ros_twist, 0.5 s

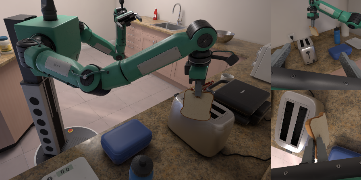R 794 -428 323, 23 12 -97, -31 -93 -19, 7. L 489 94 430, 44 -89 -11, -85 -38 -37, 110. Camera 601 -971 648, -5 84 -53, 99 9 5

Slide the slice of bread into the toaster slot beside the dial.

right_twist: {linear: {x: 0.086, y: 0.134, z: -0.008}, angular: {x: 0.14, y: -0.08, z: -0.69}}
right_gripper: {position: 0.008}
left_twist: {linear: {x: 0.000, y: 0.001, z: 0.000}, angular: {x: 0.00, y: 0.00, z: 0.00}}
left_gripper: {position: 0.110}
